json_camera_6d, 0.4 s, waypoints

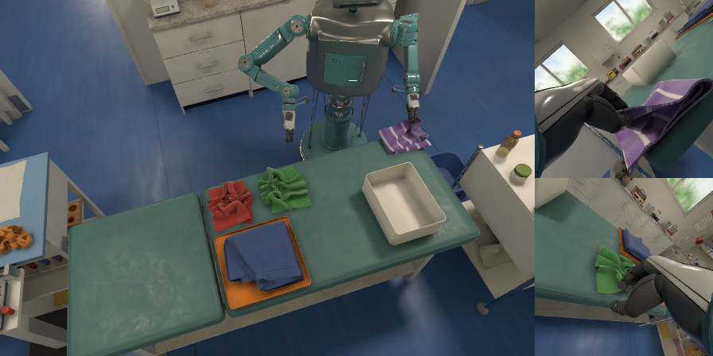R 115 -205 1800, 6 62 78, -16 78 -61, 27, tips 15 26 124, 21 68 125, 4 68 125. L 744 -296 1895, 6 90 43, 4 -44 90, 0, tips 14 -43 122, 20 -56 126, 4 -54 124. Base. Camera 2253, -7 -54 -84
{"right": {"position": [0.115, -0.205, 1.800], "rotation": [0.985, 0.092, -0.146, -0.163, 0.775, -0.610], "gripper": 0.027, "thumb": [0.015, 0.026, 0.124], "index": [0.021, 0.068, 0.125], "middle": [0.004, 0.068, 0.125]}, "left": {"position": [0.744, -0.296, 1.895], "rotation": [-0.998, 0.035, 0.058, 0.037, -0.435, 0.900], "gripper": 0.000, "thumb": [0.014, -0.043, 0.122], "index": [0.020, -0.056, 0.126], "middle": [0.004, -0.054, 0.124]}, "base": [0.000, 0.000, 0.000]}

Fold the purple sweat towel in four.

{"right": {"position": [0.115, -0.205, 1.800], "rotation": [0.985, 0.092, -0.146, -0.163, 0.775, -0.610], "gripper": 0.027, "thumb": [0.015, 0.026, 0.124], "index": [0.021, 0.068, 0.125], "middle": [0.004, 0.068, 0.125]}, "left": {"position": [0.734, -0.311, 1.912], "rotation": [-0.996, -0.006, 0.086, 0.080, -0.436, 0.897], "gripper": 0.000, "thumb": [0.019, -0.068, 0.110], "index": [0.020, -0.033, 0.115], "middle": [0.005, -0.046, 0.120]}, "base": [0.000, 0.000, 0.000]}
